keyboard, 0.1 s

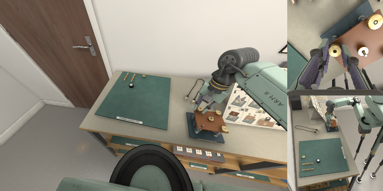R 280 387 270, 0 100 0, 67 0 -74, 24. Base. Camera 493, 0 74 67, 100 0 0

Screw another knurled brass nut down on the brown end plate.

> f2 e4 x2
